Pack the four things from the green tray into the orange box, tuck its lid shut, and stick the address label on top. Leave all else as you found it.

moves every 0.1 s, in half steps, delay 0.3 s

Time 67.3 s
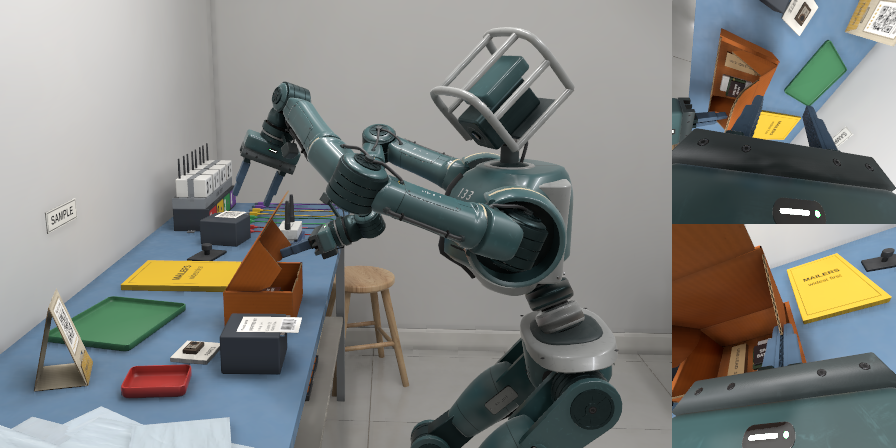C514 R469621664408537509511503599003e528564725 L457577620459591506410461483056e509557553

L529528529496506498500
L531538509498502498500
L532550503500502498503
L520560502502500500503
L506566501
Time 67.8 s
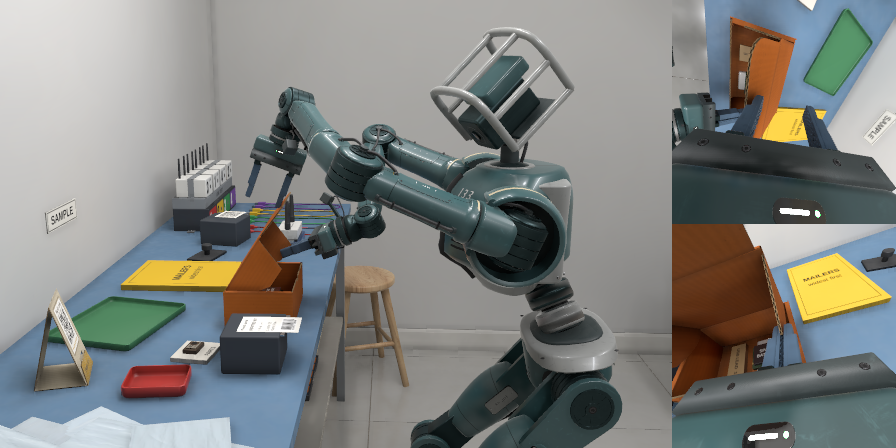C514 R469621664408537509511503599003e528564725 L463583637464593500407464503056e508557570

L494562501
L488554501500500500488
L494538501
L500524500
R500498498 L504518500
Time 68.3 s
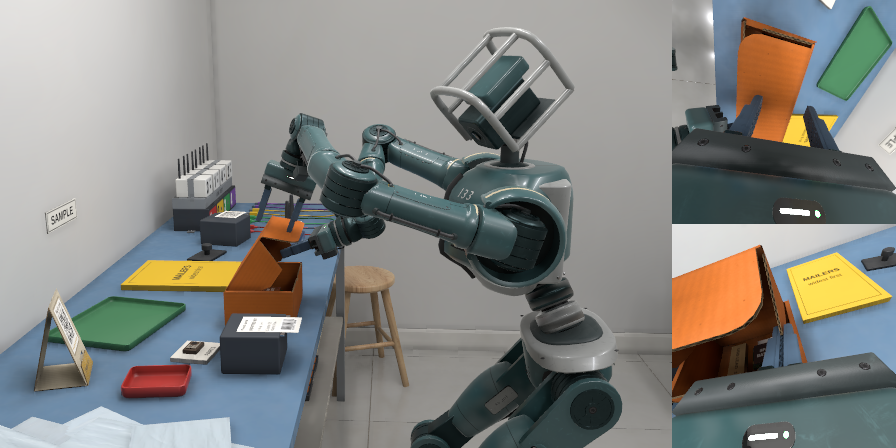C514 R469621664408537509511503599003e528564725 L467597638464593501407464504058e506563566

hold
hold
R498496498500500500510 L502510500
R500496498500500498509 L502506500
R508500499499498494500
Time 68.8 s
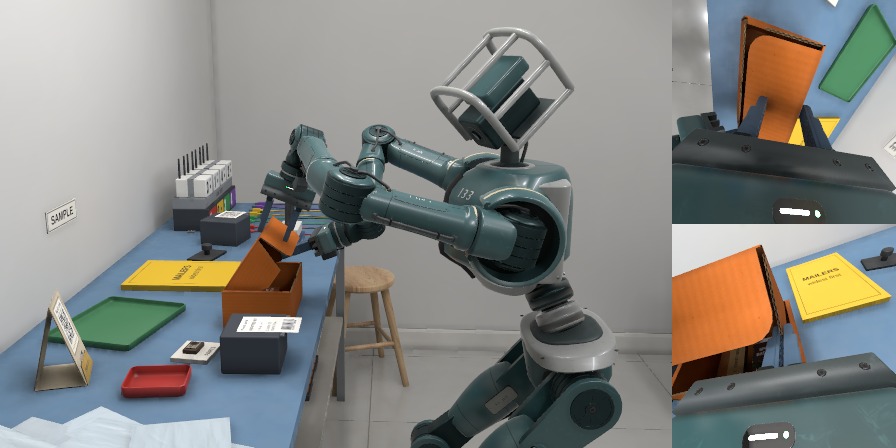C514 R469621664408537509511503599003e528565724 L466601638463593501407463504047e505565565

R514504501499498488500
R526504502498498478500
R536504503497498470500
R539504506497498468500
R534502519495498472500e537482527
